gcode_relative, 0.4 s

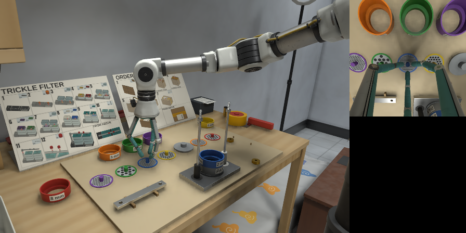R 620 -87 870, 0 0 -100, -72 -70 0, 25, tips 0 -19 199, 16 9 199, -16 9 200. Base. Camera 117 557 1301, 49 -80 -33, -85 -53 2

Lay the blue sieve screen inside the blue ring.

G91 G1 X0.1 Y0.0 Z-12.9 A0.0 B0.0 C0.0 S10.1
M100 (thumb) 0.0 5.6 0.0
M100 (index) -5.1 -2.7 0.0
M100 (middle) 4.4 -2.8 0.0
